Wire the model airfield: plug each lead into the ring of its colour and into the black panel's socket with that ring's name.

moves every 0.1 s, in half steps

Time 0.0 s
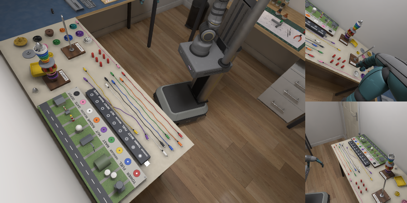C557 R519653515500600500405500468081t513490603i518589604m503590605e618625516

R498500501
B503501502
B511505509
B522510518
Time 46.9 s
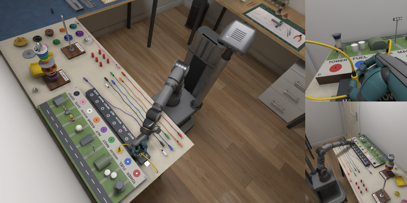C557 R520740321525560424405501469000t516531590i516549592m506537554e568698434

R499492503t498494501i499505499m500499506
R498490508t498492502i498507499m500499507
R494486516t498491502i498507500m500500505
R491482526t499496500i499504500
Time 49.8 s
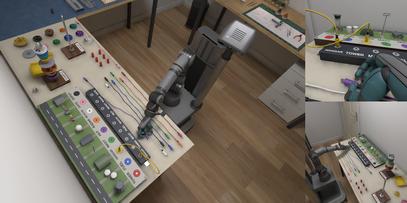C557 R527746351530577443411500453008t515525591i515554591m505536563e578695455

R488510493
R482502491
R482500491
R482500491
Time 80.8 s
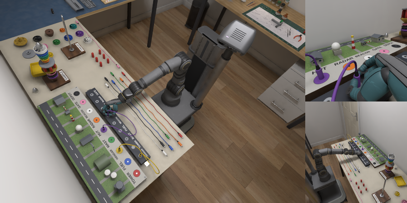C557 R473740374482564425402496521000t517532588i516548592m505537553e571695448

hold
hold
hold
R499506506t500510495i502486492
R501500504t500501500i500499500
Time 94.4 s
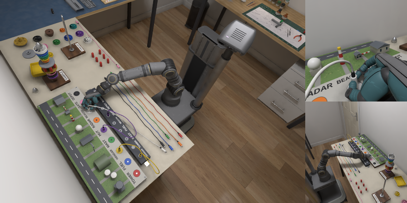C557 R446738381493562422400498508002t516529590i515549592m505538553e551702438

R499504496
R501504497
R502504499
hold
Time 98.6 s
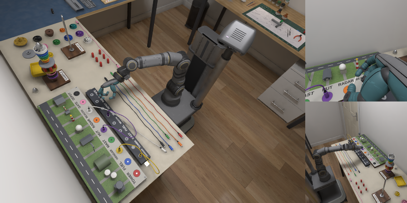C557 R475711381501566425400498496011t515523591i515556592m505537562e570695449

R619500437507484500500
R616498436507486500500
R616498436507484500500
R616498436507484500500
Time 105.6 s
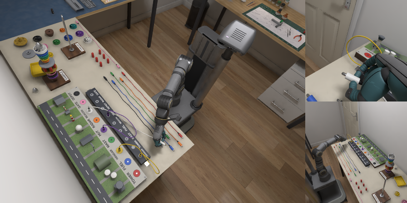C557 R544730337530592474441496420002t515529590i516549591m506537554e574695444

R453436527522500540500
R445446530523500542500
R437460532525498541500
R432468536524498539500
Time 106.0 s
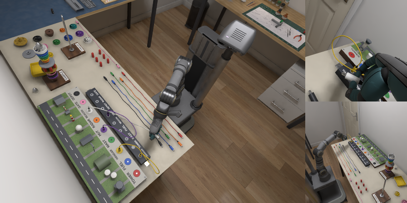C557 R534721342506599488443494418002t515529590i516549591m506538554e572696442

R426478540522498540500
R424482544522498540500
R424484544523498542500
R423484542522498540500
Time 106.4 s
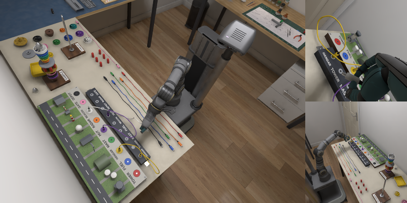C557 R520717350482598502445491417002t515529590i516549591m506538554e571696441

R423484542522498540500
R423484542522498540500
R424486544523500542500
R423486542523500542500
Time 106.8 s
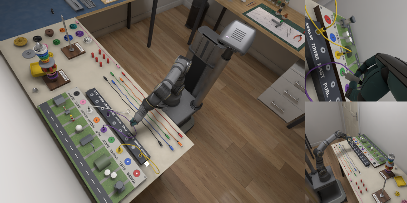C557 R505715358458590515448490415002t515529590i516549591m506538554e571696442

R423490542523500542500
R423494540524498539500
R427508535524498539500
R431524527522498540500
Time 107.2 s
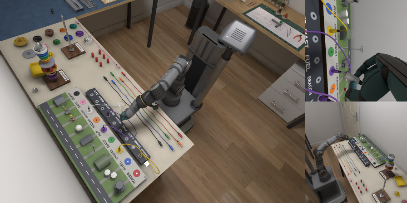C557 R492714366438574526452491413002t515529590i516549591m506538554e571696443

R438548515522498540500
R447566507520498537500
R456576499518498531500
R468574495515498526500
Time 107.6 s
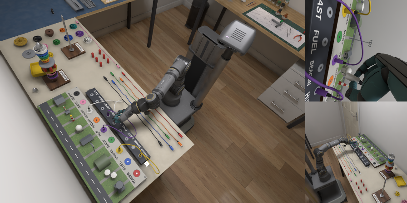C557 R482724367424555534454491411002t515529590i516549591m506538554e570696442

R478564496510498518500
R489552498
R496532501502500503500
hold
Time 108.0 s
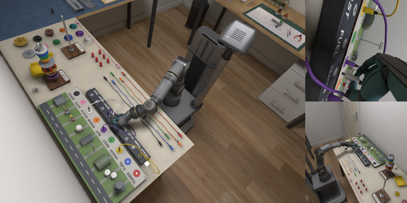C557 R480733367420549535455491411002t515529590i516549591m506538554e569696440

hold
hold
R499504498506500501500
R497508499511500502500
R497510499511500502500
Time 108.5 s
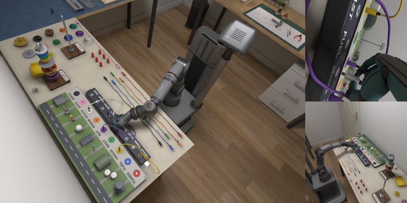C557 R480733367420548537455494411002t515529590i516549591m506538554e568697439

R497510499508500502500
R497510499
R497510499
R498508501
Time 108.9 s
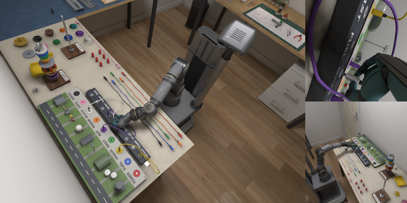C557 R480735366420546538455497411002t515529590i516549591m506538554e568697438

R497506499
R497506499
R499506498t500505498i501495498
R500506500m500500499
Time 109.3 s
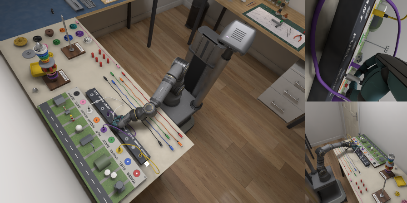C557 R480736366420546538455497411002t515529590i516549591m506538554e567697438

R503506501t501506497i501494497
R501506504t501507497i501493496
R499506506t501508497i501492496
R494506506
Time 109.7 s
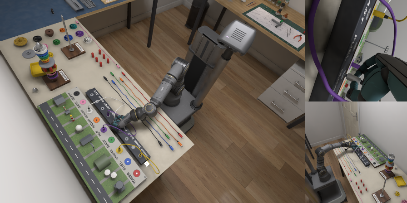C557 R480736367420546538455497411001t514530589i516549591m506538553e568697439

R492506503
R492506498
R497506495
R501506497
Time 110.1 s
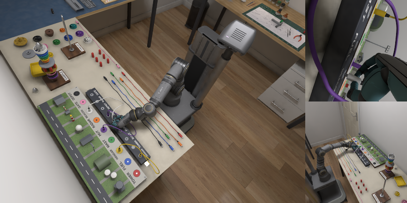C557 R479736366420546538455497411001t513530590i515549591m506537553e567697438

R506506501
R502504503
R498504504
hold
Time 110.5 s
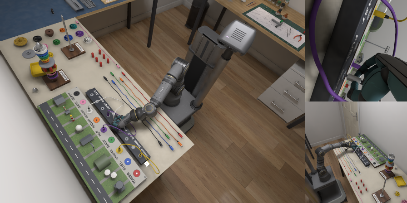C557 R480737366420546538455497411001t513530590i515549592m506537553e568697438

hold
hold
R499508503t503510495i502489494
R501510504t504517490i504482488m500500501
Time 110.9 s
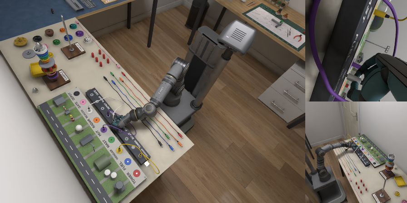C557 R480737367420546538455496411000t513530589i515549591m506537553e568697438

R501512504t505523485i505478483
R500514500i506477482m500501500
R496514498m500500499
R495516496
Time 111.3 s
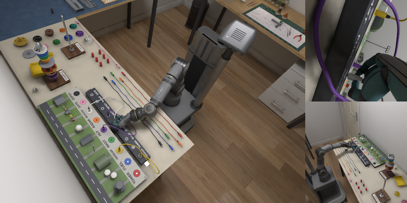C557 R480737367420546538455496411000t513532588i515549591m505538553e568697438

R496516501
R496516505
R500516507
R503516508t507519488
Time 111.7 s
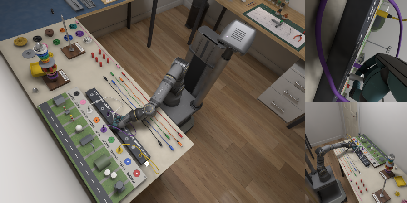C557 R479738367420546538455496411000t511533587i515549592m506538553e567697438

R503516505
R503518501
R501518497t507520488i506476481
R499518498
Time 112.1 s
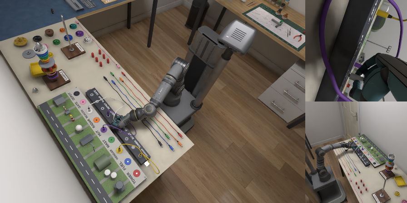C557 R480739367420546538455496411000t511533587i515549592m506538552e567697438

hold
hold
R500504500t506518489i505478483m500500501
R502498499t505507497i503488492m500500502
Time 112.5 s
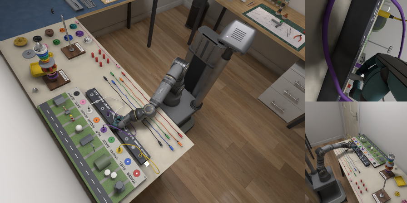C557 R480739367420546538455496411000t511533587i515549592m506538553e567697438

R502496499t503495502i500501498m500499505
R502496499t502490503i499507499m500499508
R507494496t502490503i499507499m500499508
R513492494t501492502i499506500m500500507
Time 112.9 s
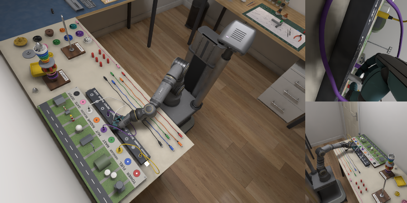C557 R480738367420546538455497411008t514525590i515555591m506536560e568697438

R522486490t501497500i500502500
R528476488t500501500m500500501
R530456492t500501500i500499500
R529434497499502498500m500500499
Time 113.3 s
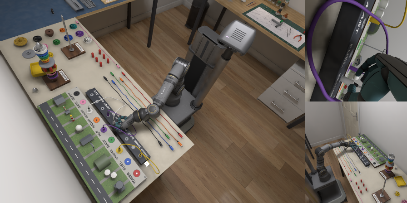C557 R485734365420546538456497410011t515523591i514557591m506536563e569697439

R531412506
R531398513498504497500
R521400539497508495500
R503414565494512492500
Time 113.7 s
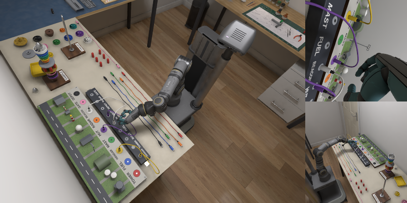C557 R490718367422548540453496412011t514523591i514556591m506536563e572696443

R482444594493514490500t500503499i500497499m500500499
R464470608492516488500t500501500i500499500
R456490617493516486500t500504499i501496499
R452496619493518486500t500500501i500500501
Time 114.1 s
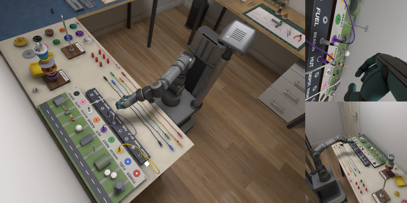C557 R486711385429555544445496416008t515525590i515554591m506536562e577695450

R452498619491518487500t500502499i500497499
R451500617491518487500t500498500i500501500m500500501
R451500617492518488500t500499500i500501500
R451502617492518488500i500501501
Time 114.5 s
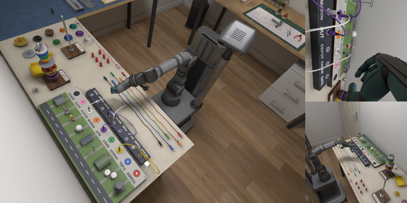C557 R478711406438562548437497423008t514525590i515554591m506536562e581695455

R452512614492518488500
R452526612491516487500
R456550602492516488500
R460570592492514488500
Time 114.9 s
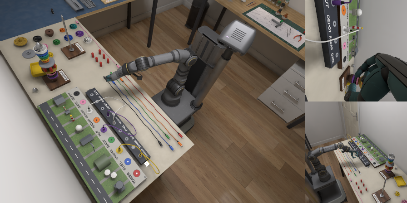C557 R470715426448569550429498430008t514524590i515554592m506536563e581695457

R467586573494512492500
R473592559494510492500
R478586546496510493500
R481572537498508494500
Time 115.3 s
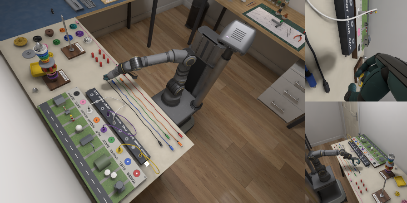C557 R466731438455574551424499435008t514524590i515554592m506536563e580695457

R488544522
R494520509
hold
hold
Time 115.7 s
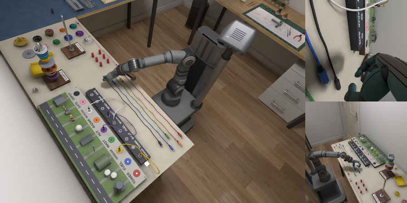C557 R464736441457574552423500436008t514524590i515554592m506536563e578695456

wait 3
R499500498
hold
hold
R490514507
R481526515500498500500
R474538522
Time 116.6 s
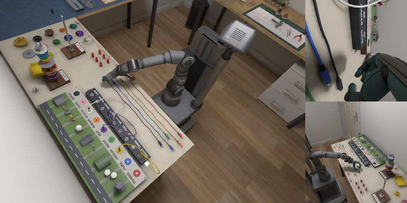C557 R463739442457574552423500436008t514524590i515554592m506536563e577695455

R473542525500498500500
R477542520
R483540514499498498500
R490534507
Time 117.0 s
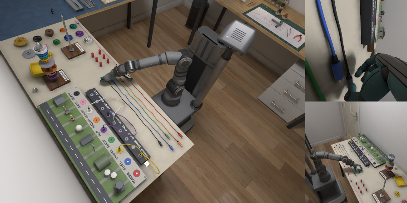C557 R459746445457575551424500435008t514524590i515554592m506536563e574695453

R495528503
hold
R500508500
R500508500500500500500
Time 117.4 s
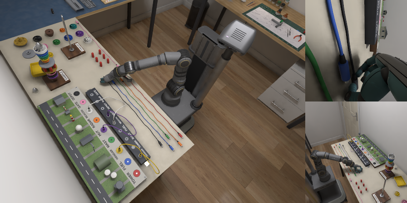C557 R459748445457575550424500435008t514525590i515554591m506536563e573695453

Rt501500500
Rt501505500i501495500
hold
hold
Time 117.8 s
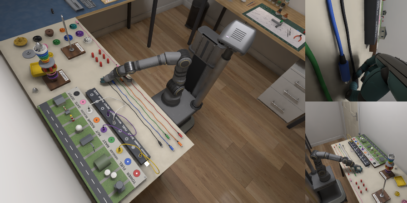C557 R459748445456575550424499435003t514528590i515552592m506536563e573695453

Ri500495500
hold
Rt500497500i500499500
Rt500499499i500497498m500500498
Rt501501499i501496498m500500497
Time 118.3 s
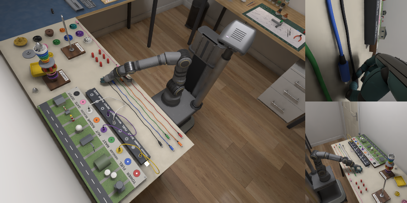C557 R459748445456575550424499435004t514528590i515551591m506536562e573695453

Rt501503499i501495498
Rm500500497
Rm500500497
hold
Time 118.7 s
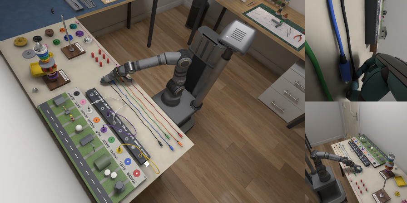C557 R459748445456575550424499435002t514528589i515550590m506537558e573695453

Rm500500497
hold
hold
R499486498499500498500t501505498i501494498m500500498
R499466498497502495500t501506498i501493498
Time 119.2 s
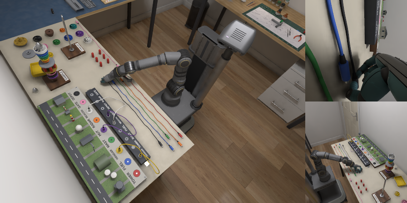C557 R459748445457575550424499435002t515528589i515549591m506537555e573695453

R498446494488502493500t501507497i501493497m500501498
R499440488481504489500t501505498i501495498
R499436481470506484500t501503499i501497499
R500436476465506480500
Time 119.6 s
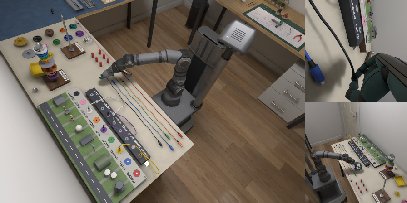C557 R459737443464584541422497438002t515528590i516549591m506538553e573695453

R503438472464508479500t500503499
R502440467461506478500i500496499m500500501
R502448460461506478500
R503454455461508478500
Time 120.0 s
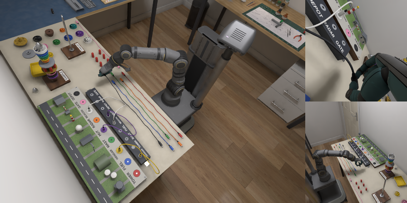C557 R460728436477595521419493442002t515528590i515549592m506538554e568696450

R505460451461508478500
R505466446461508478500
R505472443461508478500
R506474441461508478500
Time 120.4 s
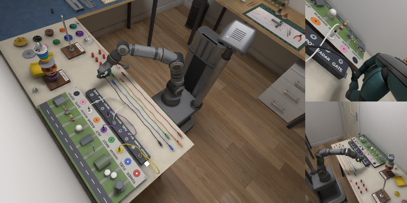C557 R461722426491600499415491448002t515528590i515549592m506538554e563697447

R506476438460508476500t501504499
R508476437460506476500i501496498
R506478438461508478500
R508478440459508479500t500505498i501495497m500500499
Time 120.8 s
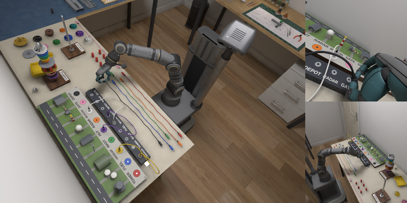C557 R463718414504597475411492454002t515528590i515549592m506538554e558698445

R506480438459508479500t500504498i501496498
R508480437458508477500t500505497i501495497
R506486438461508478500t500504498i500496498
R505492439461508478500t500505498i500495497
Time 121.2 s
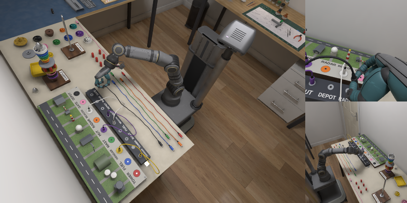C557 R465714404513588454409493460002t515528590i515549592m506538553e556699444

R503506440461508478500t501506498i501494497
R500522442461508478500t501504499i501496498
R496544447461506478500
R492564452464506479500
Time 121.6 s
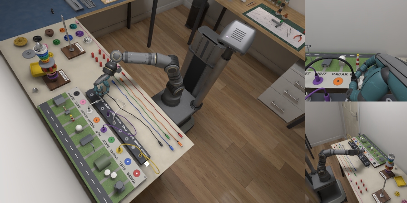C557 R465717393521573435406496466002t515528590i515549592m506538553e556699443

R490576461469506482500t500504498m500500501
R492574470477506487500
R495564482484504491500
R498550489
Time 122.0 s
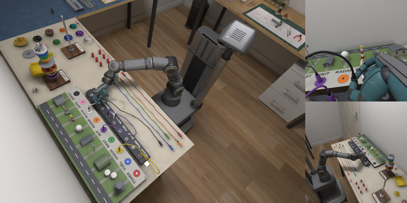C557 R464729386525559423405500469002t515528590i516549592m506538554e554700442

R499532496
hold
R498504501500500500500
hold
